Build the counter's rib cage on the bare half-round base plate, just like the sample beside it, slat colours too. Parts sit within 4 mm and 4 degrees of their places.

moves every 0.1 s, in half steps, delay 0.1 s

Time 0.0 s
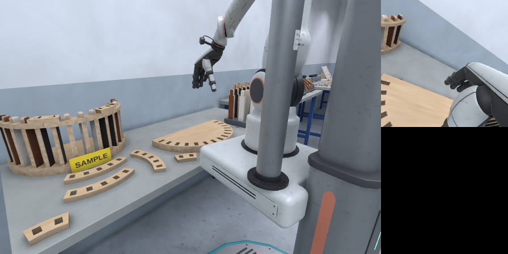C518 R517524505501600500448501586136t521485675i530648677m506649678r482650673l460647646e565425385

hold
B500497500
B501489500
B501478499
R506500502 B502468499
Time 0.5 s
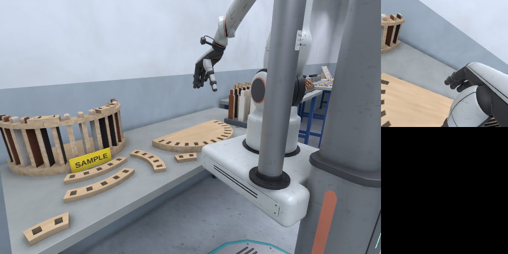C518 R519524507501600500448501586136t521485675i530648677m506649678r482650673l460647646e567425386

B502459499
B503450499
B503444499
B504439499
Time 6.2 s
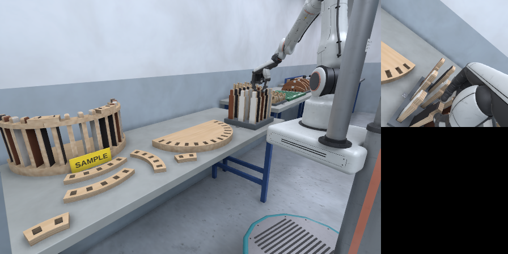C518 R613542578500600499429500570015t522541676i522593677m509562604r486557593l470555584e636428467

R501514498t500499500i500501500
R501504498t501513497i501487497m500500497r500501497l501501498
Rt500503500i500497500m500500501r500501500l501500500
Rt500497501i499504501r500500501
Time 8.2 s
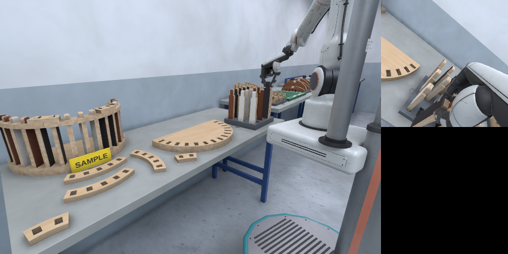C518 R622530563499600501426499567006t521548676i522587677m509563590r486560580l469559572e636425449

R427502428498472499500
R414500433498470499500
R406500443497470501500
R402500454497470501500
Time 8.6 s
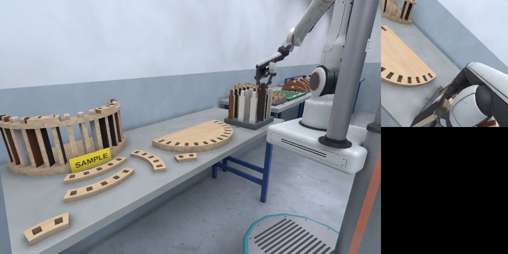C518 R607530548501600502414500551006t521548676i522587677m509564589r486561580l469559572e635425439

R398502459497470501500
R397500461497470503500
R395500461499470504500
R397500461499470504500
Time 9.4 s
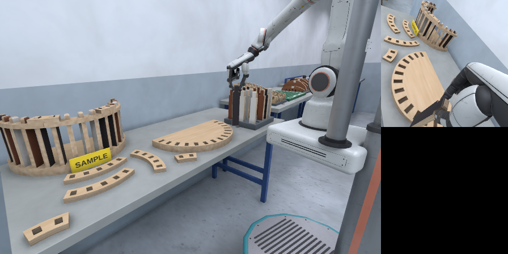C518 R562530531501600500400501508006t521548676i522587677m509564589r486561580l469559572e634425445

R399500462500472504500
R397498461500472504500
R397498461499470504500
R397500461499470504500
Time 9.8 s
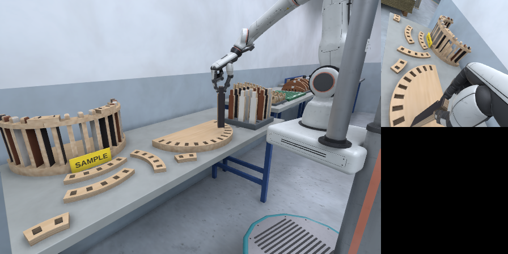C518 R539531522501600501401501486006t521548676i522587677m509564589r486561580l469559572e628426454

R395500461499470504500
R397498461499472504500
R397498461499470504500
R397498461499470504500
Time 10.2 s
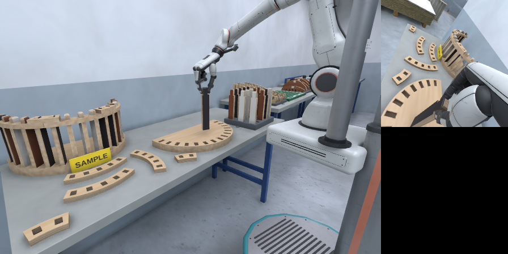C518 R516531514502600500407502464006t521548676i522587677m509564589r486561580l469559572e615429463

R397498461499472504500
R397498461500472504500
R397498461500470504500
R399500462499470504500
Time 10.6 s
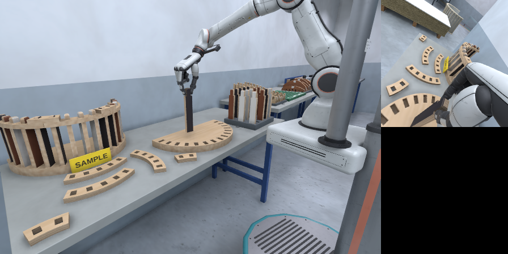C518 R493531506501600501417501444006t521548676i522587677m509564589r486561580l469559572e599437470

R399500462499472504500
R413498465499474504500
R426496470499478504500
R446498480499484502500
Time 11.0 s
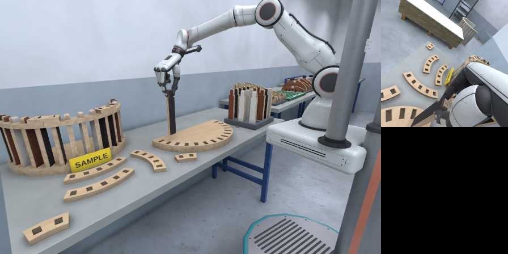C518 R472531498501600500431501428006t521548676i522587677m509564589r486561580l469559572e581451475

R466500487499490502500
R486498492
hold
hold
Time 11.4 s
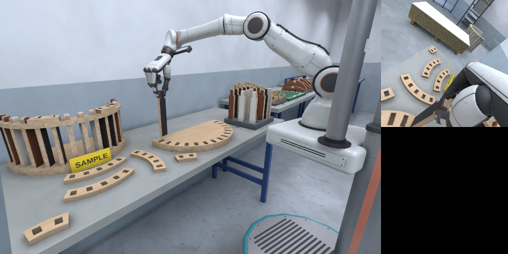C518 R463532494501600500438501422006t521548676i522587677m509564589r486561580l469559572e572461476

hold
hold
hold
R504496501
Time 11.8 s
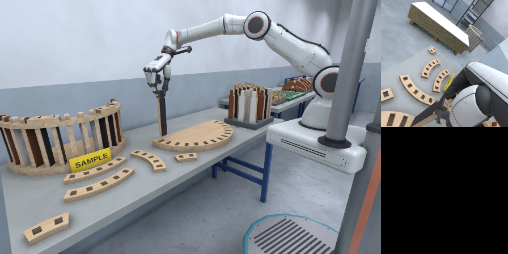C518 R463532494500600500437500422006t521548676i522587677m509564589r486561580l469559572e572460476

hold
hold
R504496500
hold
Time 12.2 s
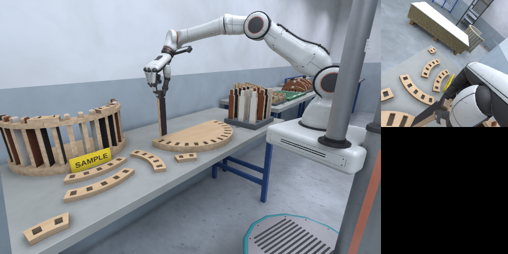C518 R463532495500600500437500422006t521548676i522587677m509564589r486561580l469559572e572460476

hold
R501500503
R499502504499500502500
R497508507
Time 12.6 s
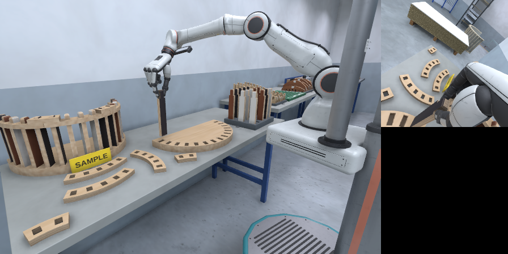C518 R463532495500600500437500422006t521548676i522587677m509564589r486561580l469559572e572461476

R496510509499500502500
R498514510497500501500
R499516508
R500514504499500502500
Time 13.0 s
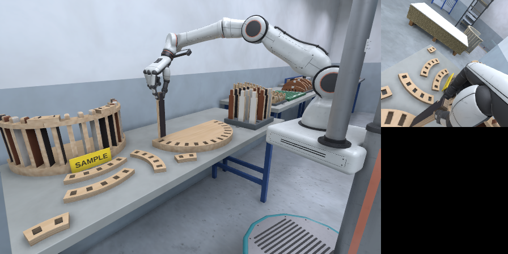C518 R462535497499600498437498422006t521548676i522587677m509564589r486561580l469559572e571463478

R500514500
R502512501
R502512501
R503512499
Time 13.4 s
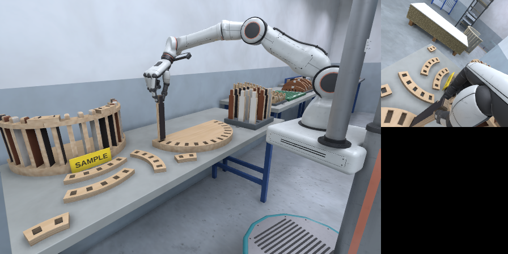C518 R461539497499600498437498422006t521548676i522587677m509564589r486561580l469559572e570465479

R503514499
R504514500
R504516500
R503508499
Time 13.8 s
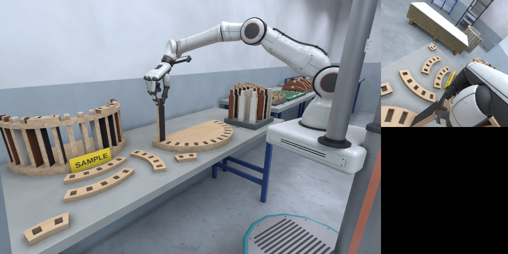C518 R461543497499600498437498422006t521548676i522587677m509564589r486561580l469559572e570465479

R503500499
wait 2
R503506499
R503516499t503519494i503481493
R503518499t501506498i501493498
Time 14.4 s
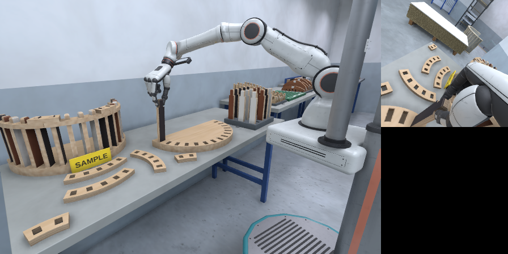C518 R461544497499600498437498422006t521548676i522587677m509564589r486561580l469559572e570465479

R504512501t500499500i500501500
R504504500t500499500i500501500
Rt500499500i500502500
R503498499t500498500i500502500
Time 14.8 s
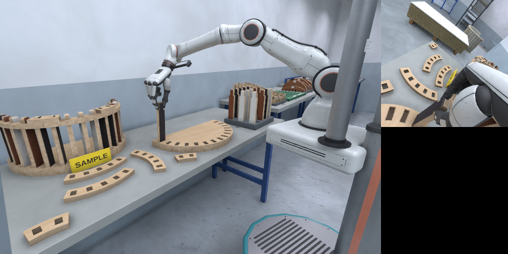C518 R461547497499600498437498422009t522546676i522589678m509564589r486561580l469559572e570466479

Rt500493500i500506500m500499502r500499502l500499502
Rt500490500i500509500m500500503r500498506
Rm500498510r500498505l501497507
Rm499500508r500498510l501499505
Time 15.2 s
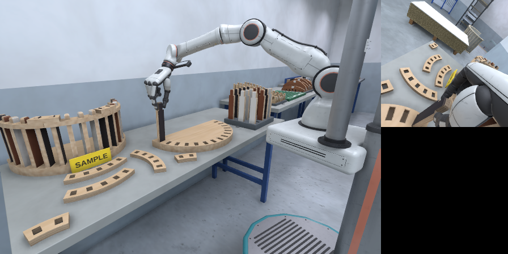C518 R461548497499600498437498422018t521539676i522595678m509563591r486559582l469558574e569466479

R503494499i499500500m499500509r500499507l502497505
R503482499t500499501m500500503r500499506l501498504
R503464499m500500503r500500503l501498504
R504444500i500499500m500500503
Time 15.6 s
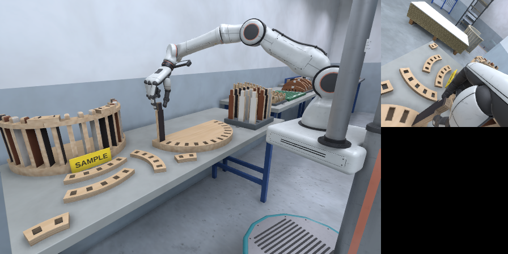C518 R461546497499600498437498422024t521535676i521599678m509562601r486557592l470555581e570466479

R508432501499502502500l500501502
R515438510499506502500m500500503
R528458521500510500500m500500503l500501501
R544480536501516498500
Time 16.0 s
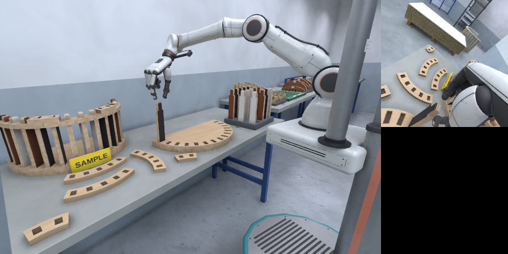C518 R462534498498600498436497423025t521534677i521599678m509562603r486557594l470555584e572462478

R559494548501524498500
R572498559500530500500
R578500566500532500500
R579500568500532500500
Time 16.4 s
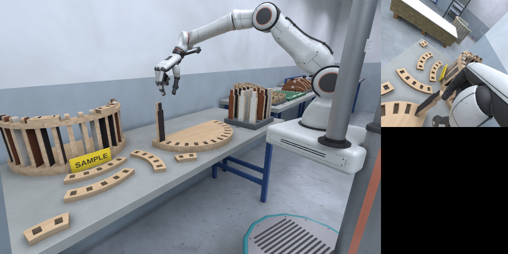C518 R474531509498600499423497436024t521534677i522598678m509562605r486557594l470555584e583451478

R579500568501532498500
R581500569501534498500
R581500569501534498500
R580500566501532498500
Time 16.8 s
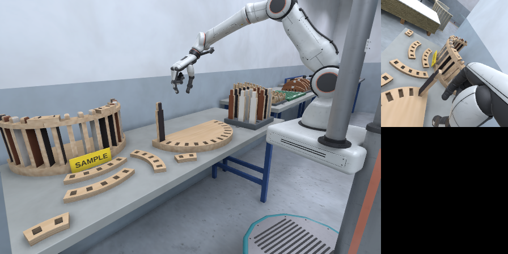C518 R491532524497600499410497458024t521534677i522598678m509562605r486557594l470555584e597441478

R581500569501532498500
R581500569501532496500
R579500568503532497500
R577500568503532499500
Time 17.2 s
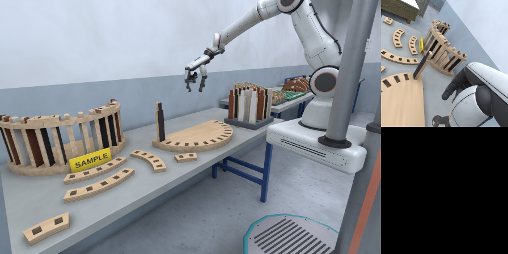C518 R508532540498600499402498482024t521534677i522598678m509562605r486557594l470555584e607436477

R579500568501532498500
R578500570501532498500
R579502568501532496500
R579500568501534496500
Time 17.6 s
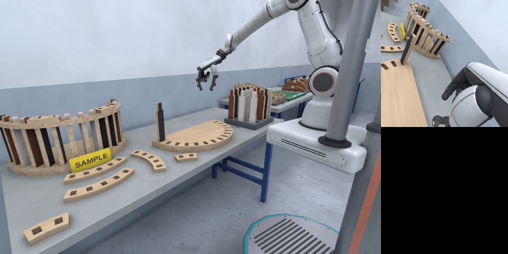C518 R525533555498600499400498507024t521534677i522598678m509562605r486557594l470555584e614434476

R579500568501534498500
R579500568503532499500
R579500568503532497500
R579500568501534496500
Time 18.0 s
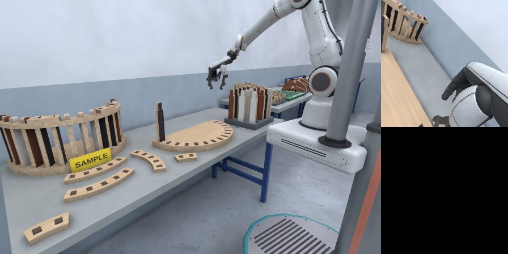C518 R543533571498600500405498532024t521534677i522598678m509562605r486557594l470555584e620433477

R578500570501534498500
R576500569501532498500
R573498566501530498500
R564498556501526498500
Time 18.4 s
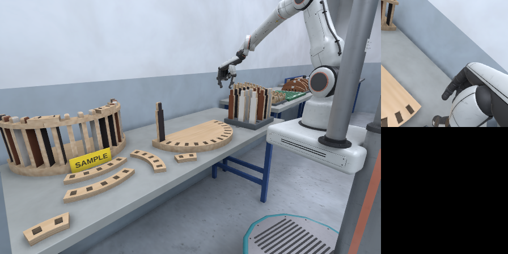C518 R560534586499600499417499555024t521534677i522598678m509562605r486557594l470555584e623434480

R553500546503522497500
R539498534503516497500
R523498519501510498500
R512500509501506498500
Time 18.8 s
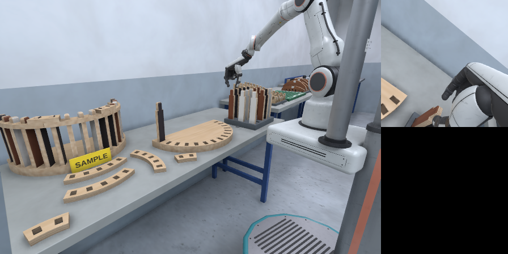C518 R572534597499600500427500569024t521534677i522598678m509562605r486557594l470555584e625435483

hold
hold
hold
hold
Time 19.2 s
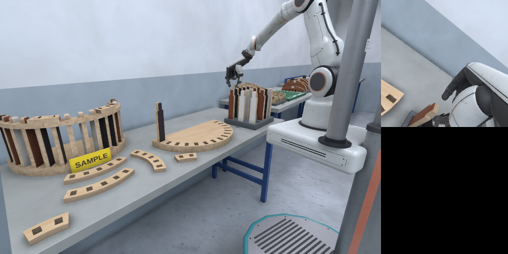C518 R574534598500600500429500571024t521534677i522598678m509562605r486557594l470555584e626435483

hold
R499498497
R497498497
hold
hold
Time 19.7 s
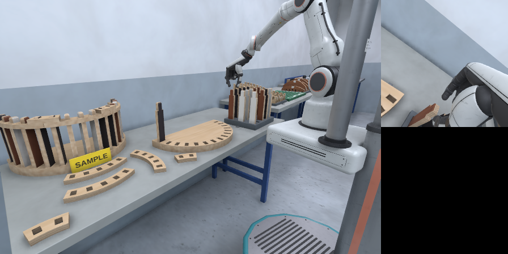C518 R573534598500600500429500571024t521534677i522598678m509562605r486557594l470555584e625435483

hold
R500512500t500501500i500501500
R499528502t501508498i501494499m500500499r500500499l500500499
R497542501t500503500i500499500m499500500r499500500l500500501
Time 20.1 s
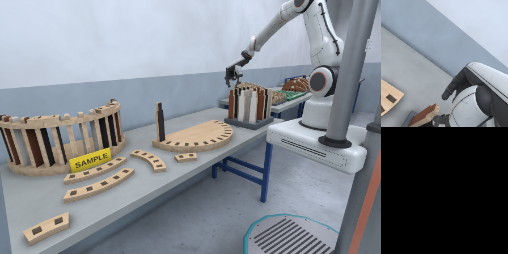C518 R573536598500600500429500571024t521535677i522599678m509562605r486557594l470555584e625435483

R500544500t500503500i500498500
R501538498t500509498i500492498m500500497r500500498l501501498
R503526499t499503500i499497500m500500501r501500500l501500500
R501514498t500506501i500493501m500500501
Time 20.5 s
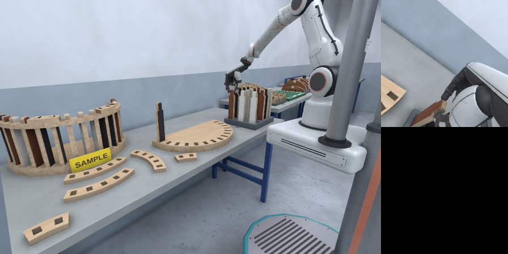C518 R573545599500600500429500570012t522543675i522592677m509562603r486557593l470556583e624437487

R501506496t500499501i500494501
Rt500503500i500496500
Ri500498499
Rt501513497i501489497m500500498r499500498l500501498
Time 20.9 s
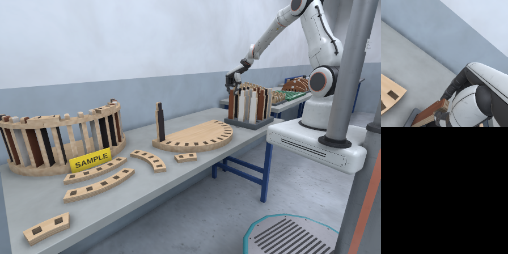C518 R573546598500600500429500570009t521544677i522588678m509562605r486557594l470555584e624437487

Rt502523493i503478493m500499495r499500496l500500496
Rt503528490i504474490r500500496l501501496
Rm500500495r500500496l501501496
R501494498i505474490m500500495r500500496l501501496
